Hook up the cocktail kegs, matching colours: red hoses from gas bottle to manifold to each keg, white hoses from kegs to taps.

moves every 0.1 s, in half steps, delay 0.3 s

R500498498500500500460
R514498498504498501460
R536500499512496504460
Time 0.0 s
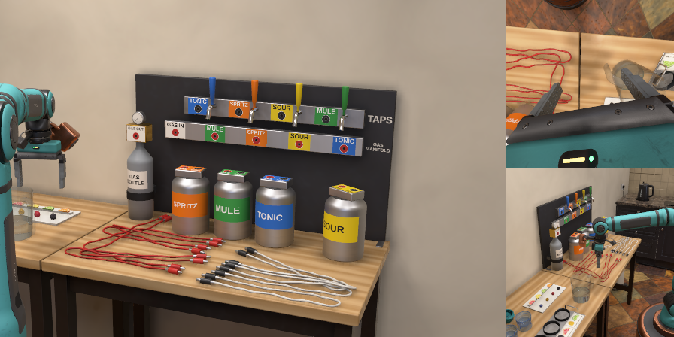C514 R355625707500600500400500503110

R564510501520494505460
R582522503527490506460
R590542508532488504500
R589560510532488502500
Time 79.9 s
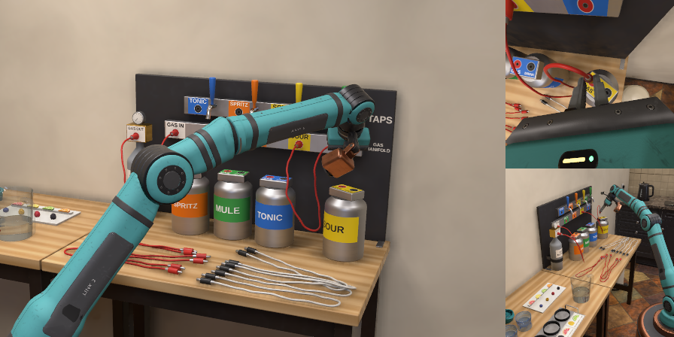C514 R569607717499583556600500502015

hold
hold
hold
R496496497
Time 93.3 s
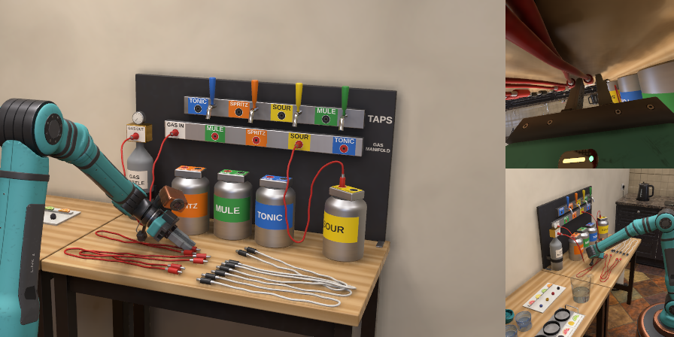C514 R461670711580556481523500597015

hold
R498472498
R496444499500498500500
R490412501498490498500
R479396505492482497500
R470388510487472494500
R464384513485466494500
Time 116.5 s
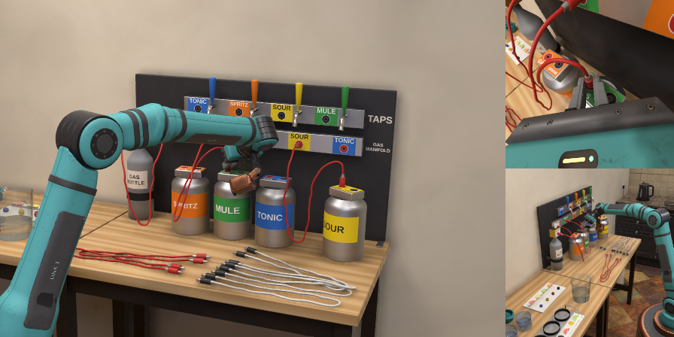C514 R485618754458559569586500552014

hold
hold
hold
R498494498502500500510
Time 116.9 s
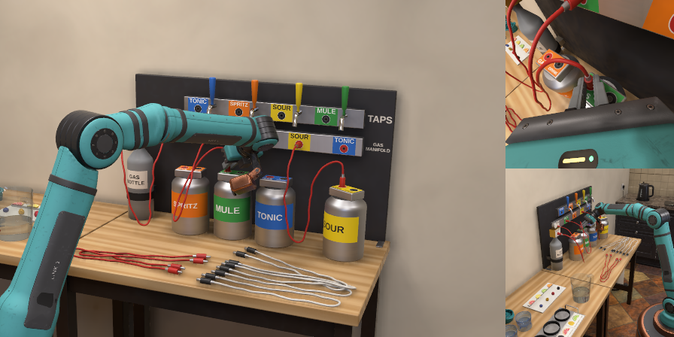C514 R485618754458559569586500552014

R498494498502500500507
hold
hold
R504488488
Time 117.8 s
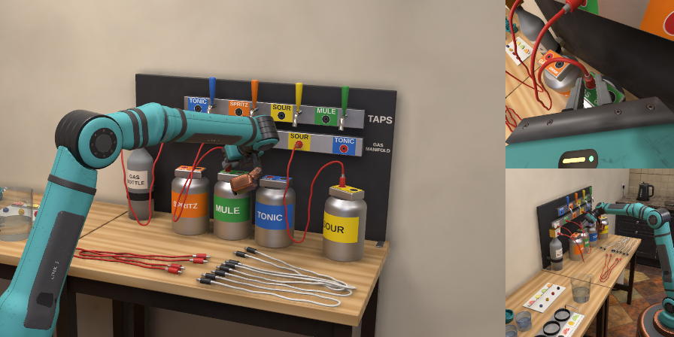C514 R486616752459558570586499551021

R453482443500472474500
R438492453500468470500
R431500460500468470500
R429506462500468470500
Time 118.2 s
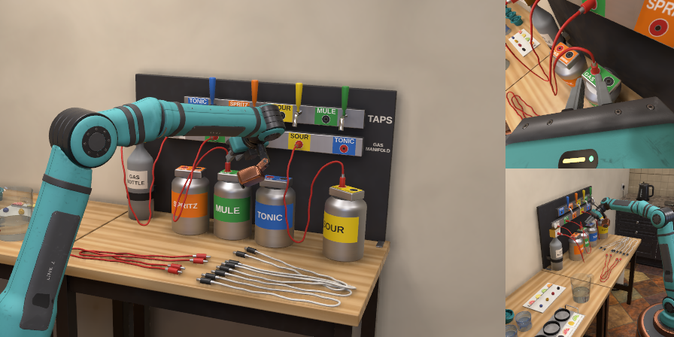C514 R488608740458561568582494557021

R426508465500468470500
R424510467500468472500
R421512471500468472500
R419514471500466472500
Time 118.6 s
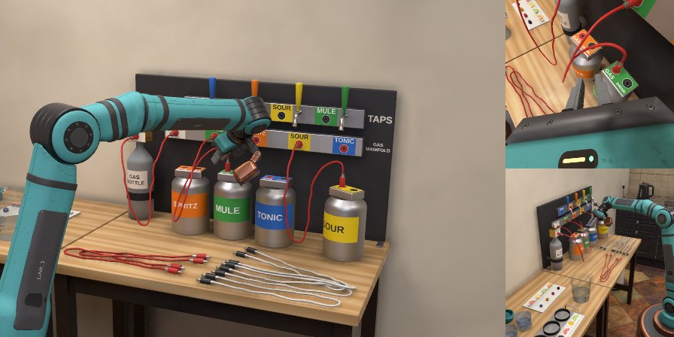C514 R476608732458568559567479571021

R419514473500466470500
R419514473500466470500
R419516473500468472500
R419516473500468472500
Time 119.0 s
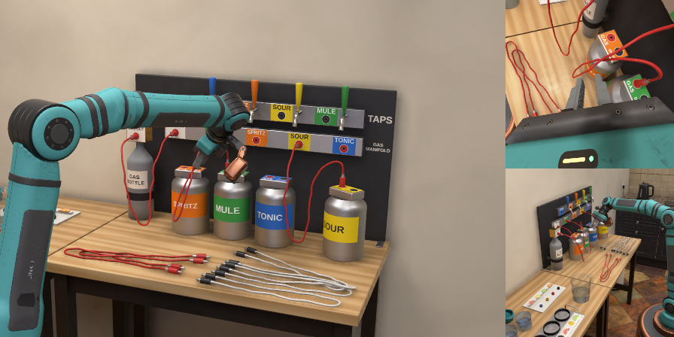C514 R462611727460576551546469583021

R419518475500466472500
R419518475500466472500
R419518475500466472500
R419520475500466474500
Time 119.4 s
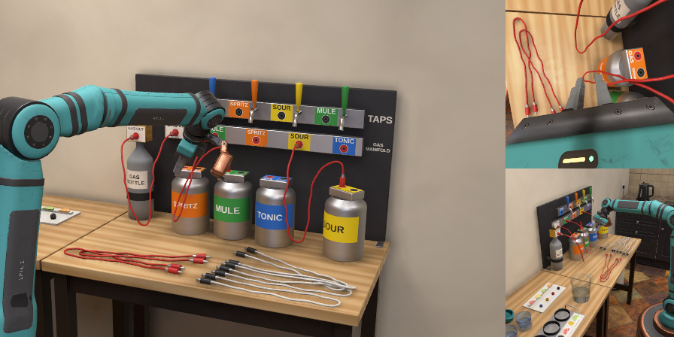C514 R450614723464582544525463590021

R417520474500466474500
R418520477502466474500
R418520477502466472500
R420522477502466472500
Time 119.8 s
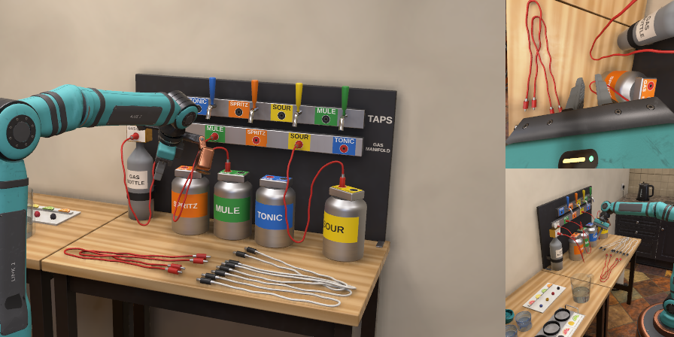C514 R433618719471589536495461592021

R420522477502466474500
R422524479502466474500
R422524477502466474500
R422524479502466474500
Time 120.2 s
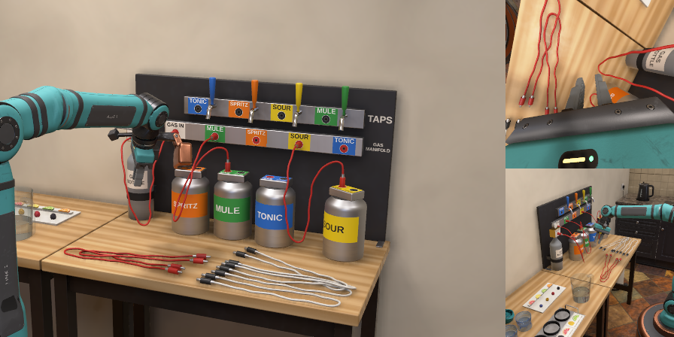C514 R419622715480593531469464588021

R422526477502466474500
R424528479501466476500
R426530480503464476500
R428532480503464476500
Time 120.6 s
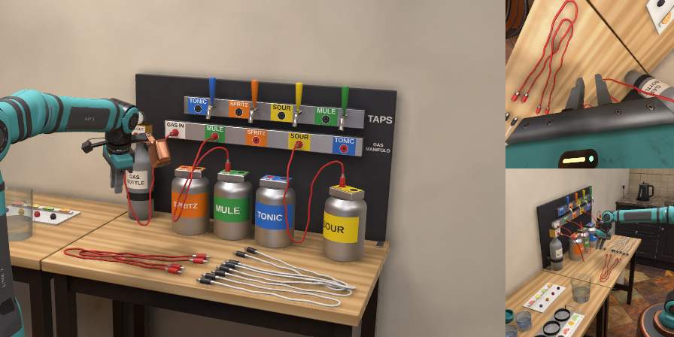C514 R405627711489595528445471578021

R428534480504464474500
R430538480504464474500
R430546482501464476500
R432554482503464478500
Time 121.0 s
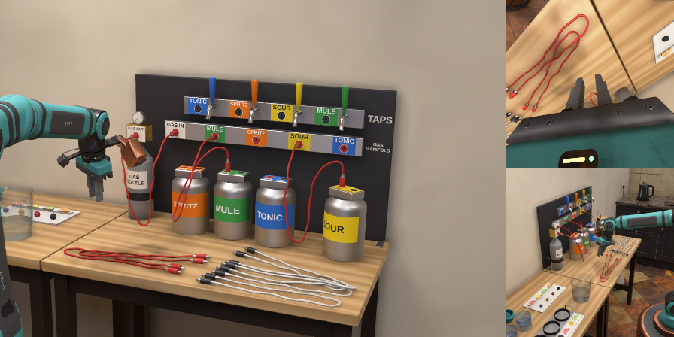C514 R391633708498596528425480563021

R440566484503468480500
R454576485502474482500
R469578490502484488500
R484570496
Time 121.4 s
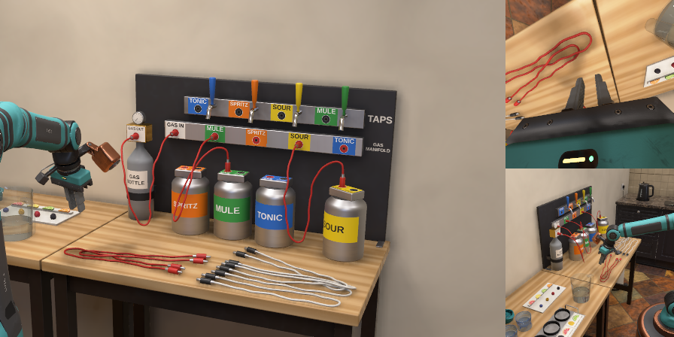C514 R379641705507595530411493545021

R496550497500498500500
R500526498
hold
hold
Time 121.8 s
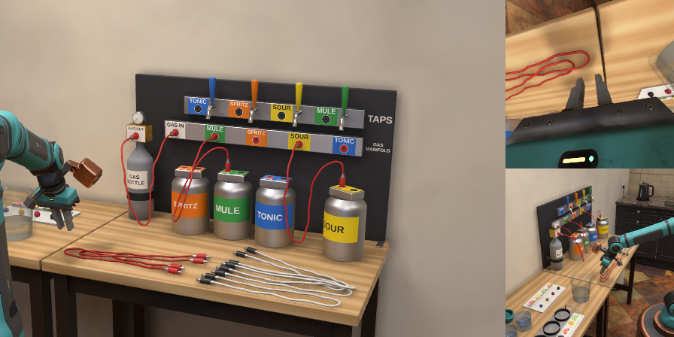C514 R372654703512594532406500533021

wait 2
R502498498
hold
R502498498
hold
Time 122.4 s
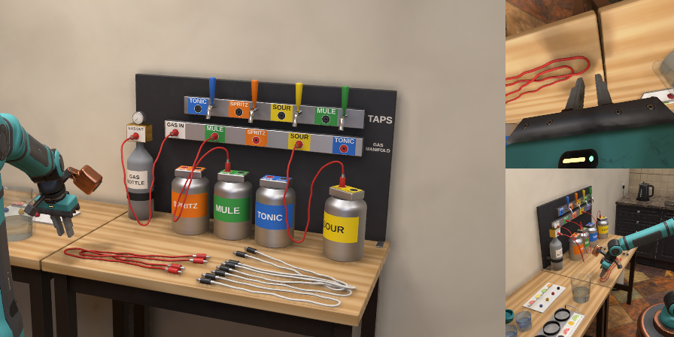C514 R372659703511594532406500533021

hold
R500512500
R498526500
R498538500
R496540497
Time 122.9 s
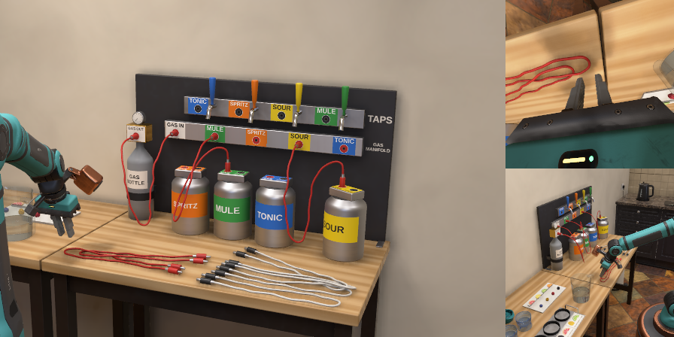C514 R372659703511594532406500533021

R498538498
R498536498
R500530498
R500520498
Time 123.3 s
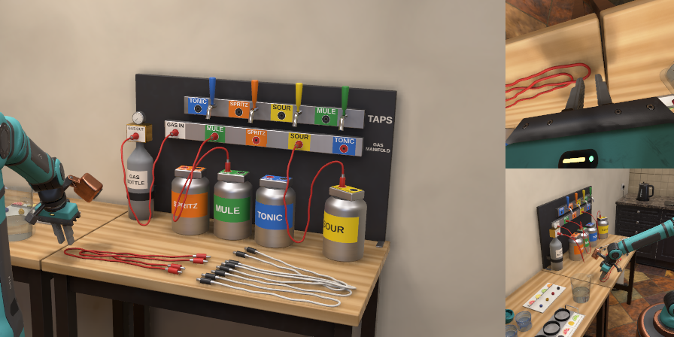C514 R372666704511594532406500533021

R500510500
hold
hold
hold
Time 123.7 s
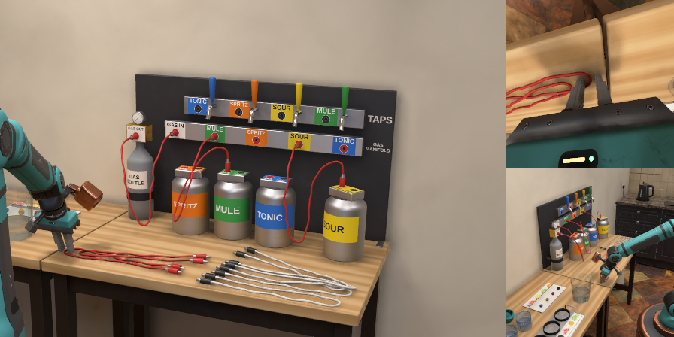C514 R372671704511594532406500533021

hold
R500498498500500500479
hold
hold
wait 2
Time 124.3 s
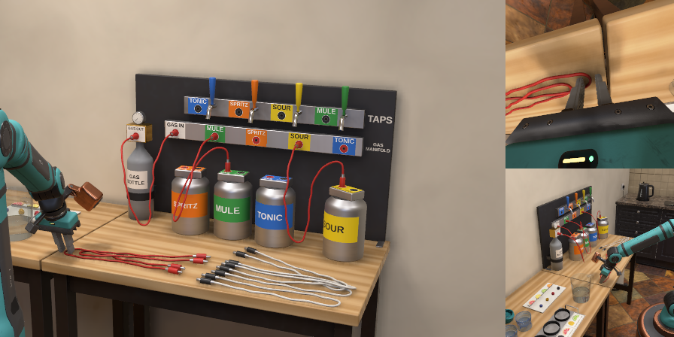C514 R372671704511594532406500533017

hold
R500476498
R502454498502500502500
R512426498503500508500
R523410497504500515500
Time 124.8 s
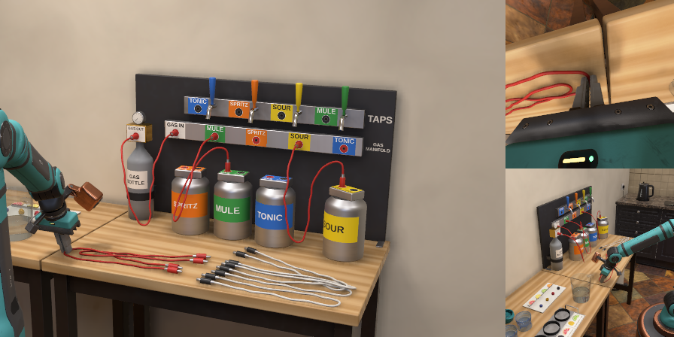C514 R372671704511594532406500533005

R535396497507500519500
R541386498509500521500
R549384497509500521500
R555386496509500521500
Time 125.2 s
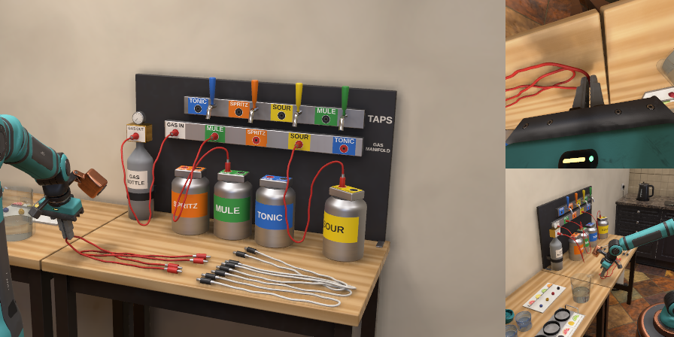C514 R374661703507594533406496533005

R559390496507500521500
R559390496507500521500
R557388496507500521500
R557386494509500521500
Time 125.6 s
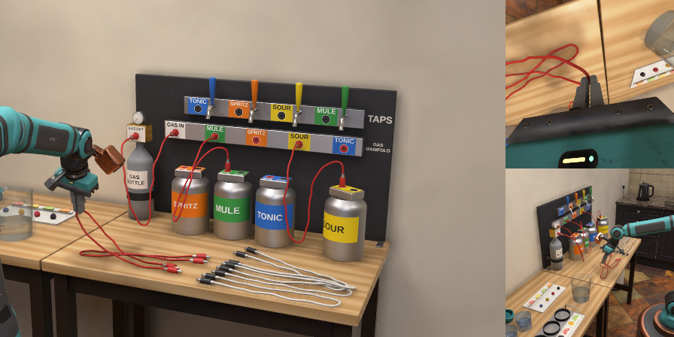C514 R383638703493592539408479532005

R557386494509500521500
R557386494509500521500
R557388496507500521500
R557388496507500521500
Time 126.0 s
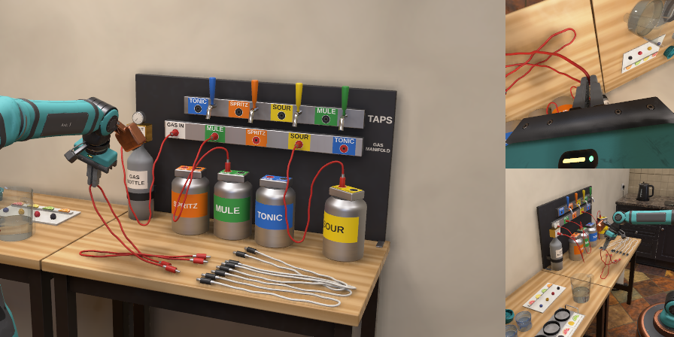C514 R394618702480588543411465531005

R561390494506500517500
R561390494
R562388492
R557388494
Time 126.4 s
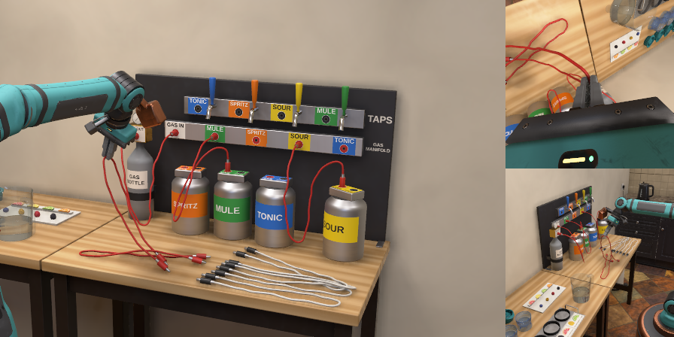C514 R405598701469583547417452529005

R555386494
R553386493
R564392493
R576402490500502498500
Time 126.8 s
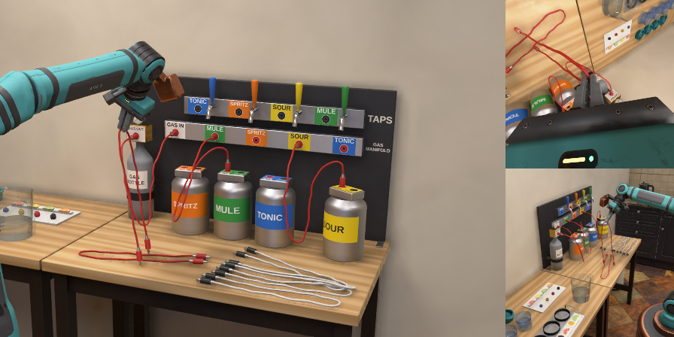C514 R416578700467581548418450528005

R590416490
R599426487501504496500
R607436487
R611444485503502494500
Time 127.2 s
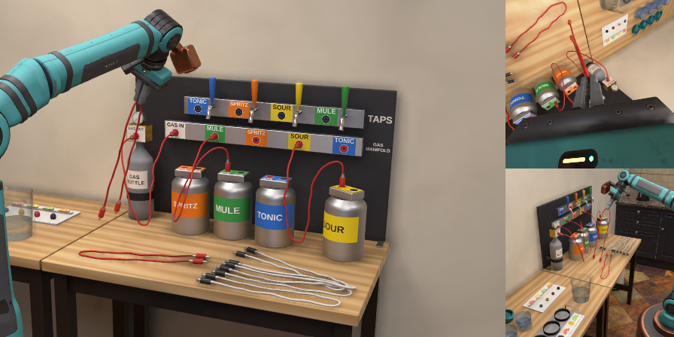C514 R428559699468581548418451529005

R617454486503502494500
R619462484503502494500
R619470484501504494500
R622474483501504494500
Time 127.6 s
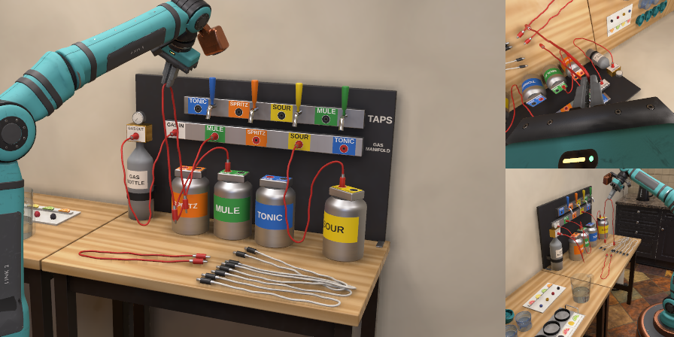C514 R445549697470582549417452530005

R622480483501504494500
R624486483503502494500
R622492483503502494500
R622498483503502494500
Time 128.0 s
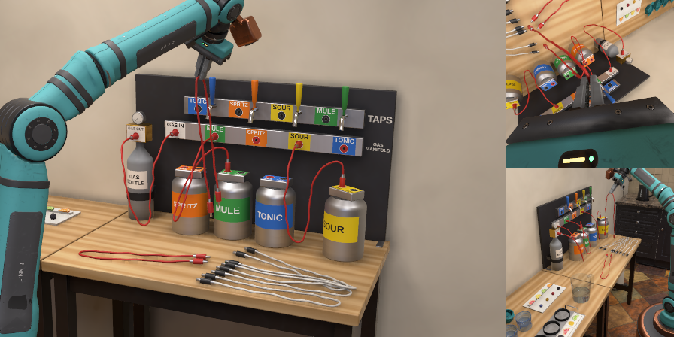C514 R470542694474582551416455531005

R622504483501502494500
R623512485501502494500
R621520487
R617530486501500496500
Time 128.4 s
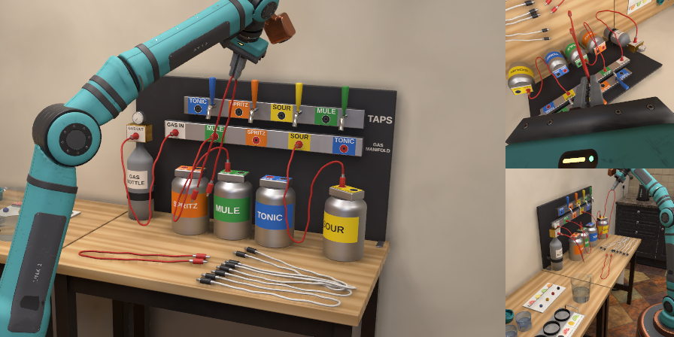C514 R490541692477582552415457531005

R609544487
R598562491498496498500
R573584496494494503500
R544602504491492505500
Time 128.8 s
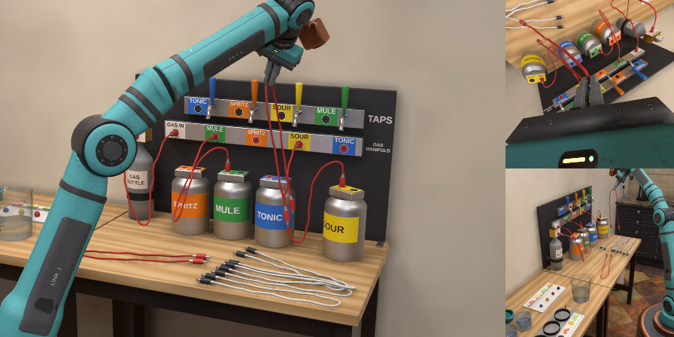C514 R515546689480583552414460532005

R505612511491492507500
R473612516493494505500
R449608519495496505500
R437602519
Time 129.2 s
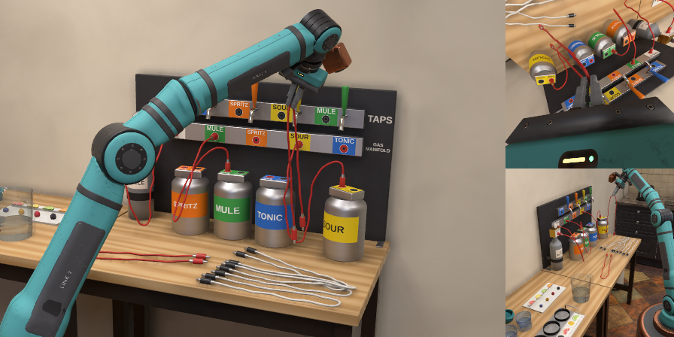C514 R528562689476584548414459530005

R431600519
R427596520
R422594523499500496500
R420592523
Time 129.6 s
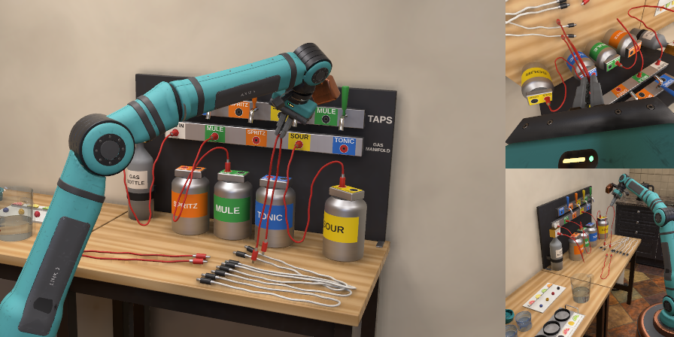C514 R520582693473585546415457529005

R418590525499500496500
R420590523499500494500
R420590523499500494500
R420590523497500492500
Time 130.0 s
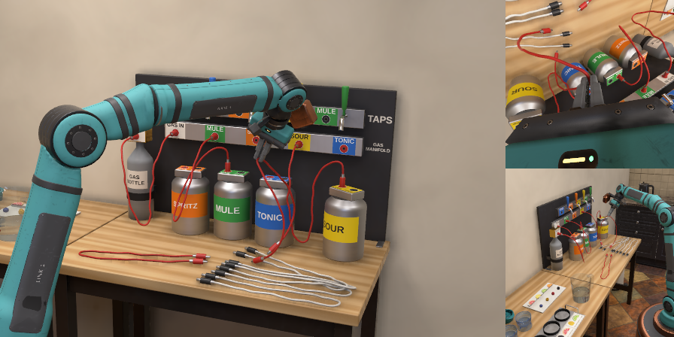C514 R506600698474585545414458529005

R424592522497500490500
R429596520496500487500
R435600519496500485500
R441604518494500483500
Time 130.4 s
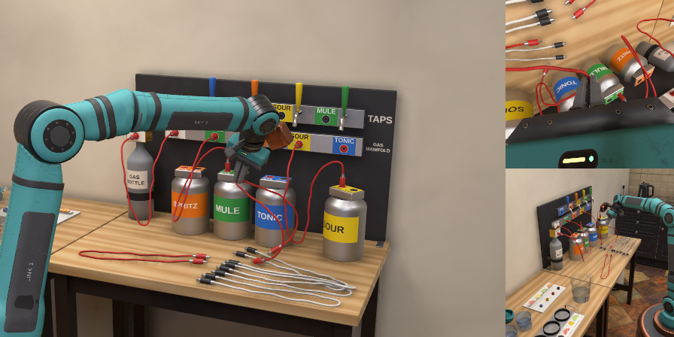C514 R492617703477587544412462530005

R447608517493500481500
R452610513493500479500
R456612510491500475500
R462610509492500473500
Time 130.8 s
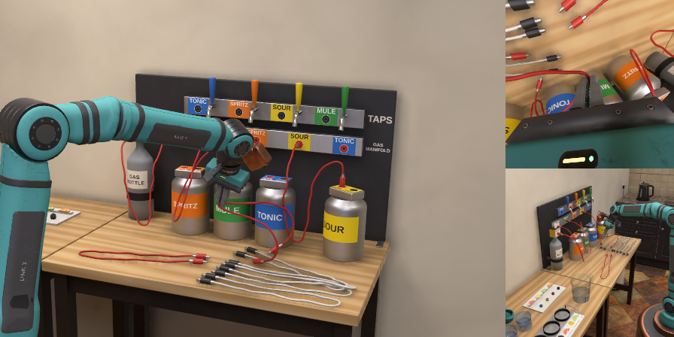C514 R482634706484590542410470530005

R469598508492500473500
R475586507493500475500
R484566502495500481500
R490550501496500487500
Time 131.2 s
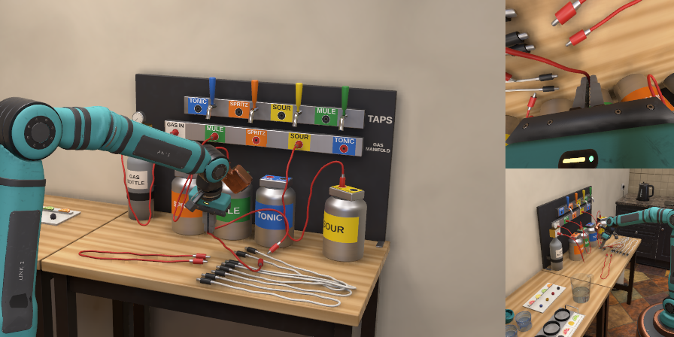C514 R473657709500593536406488532005

R494528499
hold
hold
hold
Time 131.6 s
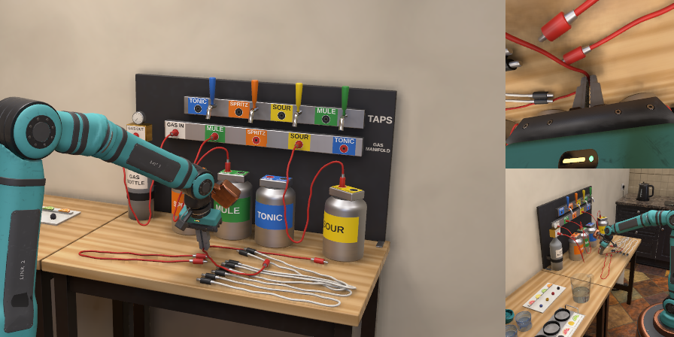C514 R470669710510594533405499532005

hold
hold
hold
hold
